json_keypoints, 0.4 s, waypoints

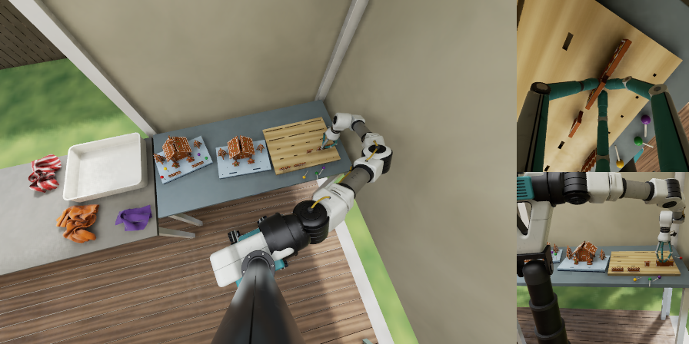R 419 -689 44, 0 0 -100, -99 16 0, 10, tips 0 -13 200, 8 5 199, -9 5 200. Base. Camera 25 -37 1186, 33 -14 -93, -40 -92 -1
{"arm": {"points": [418.5, -689.1, 163.6, 433.7, -691.6, 43.6, 404.2, -686.7, 43.5], "thumb": [0.0, -13.4, 199.6], "index": [8.5, 5.1, 199.3], "middle": [-9.4, 5.3, 199.8]}, "base": [0.0, 0.0, 0.000]}

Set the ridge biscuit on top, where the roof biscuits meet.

{"arm": {"points": [418.5, -688.6, 180.3, 431.0, -690.6, 60.4, 407.0, -686.6, 60.3], "thumb": [0.0, -11.3, 199.1], "index": [2.7, 1.6, 198.7], "middle": [-8.2, 4.4, 198.6]}, "base": [0.1, -0.1, 0.000]}
